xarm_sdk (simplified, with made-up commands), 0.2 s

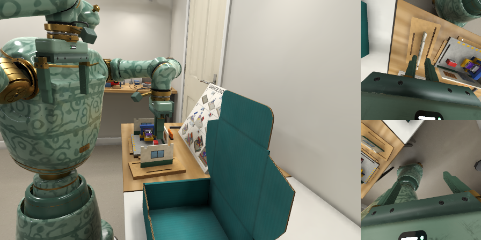R 340 -268 296, 0 0 -100, 0 -100 0, 110. L 485 -27 134, -1 -1 -100, -61 79 0, 21. Base. Camera 745 -716 410, -25 92 -29, 96 28 6
right.set_servo_cartesian([339.6, -268.1, 296.0, -180.0, 0.1, 0.0])
right.set_gripper_position(850)
left.set_servo_cartesian([484.9, -27.0, 134.2, -179.9, -0.4, -142.4])
left.set_gripper_position(164)
base.move(0.0, 0.0, 0.0)

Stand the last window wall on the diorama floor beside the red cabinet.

right.set_servo_cartesian([340.0, -268.0, 295.8, -180.0, 0.0, 0.0])
left.set_servo_cartesian([483.1, -28.9, 112.6, -180.3, 0.0, -142.0])
base.move(0.2, -0.1, 0.0)
